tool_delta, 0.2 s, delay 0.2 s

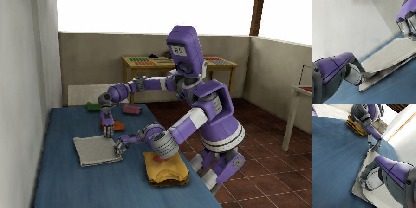R -246 733 1521, -4 100 -1, 33 0 -94, 0, tips 17 41 123, 23 56 125, 4 56 126, -13 50 122. L -165 732 1312, -46 87 -17, 82 49 29, 0, tips 11 -46 122, 19 -54 125, 3 -55 125, -13 -49 122. Base. Camera 1560, 1 32 95, 100 -5 0

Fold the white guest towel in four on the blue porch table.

R500500503t502527487i497483493m500490495r500500500 L499502507501500500500t508477488i501518492m501508497r500500500 B500500500
